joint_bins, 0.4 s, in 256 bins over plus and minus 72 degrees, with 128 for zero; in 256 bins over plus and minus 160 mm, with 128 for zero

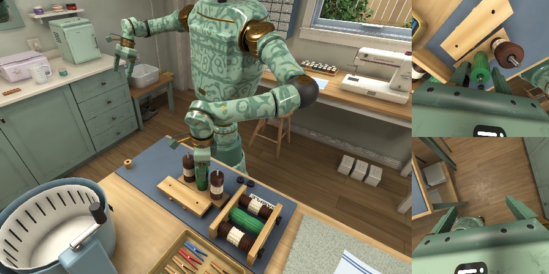R joints 56 65 -49 131 96 -105 -100, 434 -270 220, 43 8 -90, 19 -98 0, 110. L joints 66 68 -72 98 109 -100 -154, 436 408 110, 0 0 -100, -56 -83 0, 54. Torso joints 417. Base. Camera 728 828 650, -46 -64 -62, -81 59 0

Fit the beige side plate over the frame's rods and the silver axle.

128 128 128 128 128 128 128 255 140 129 130 129 143 111 144 126 128 128 128 128
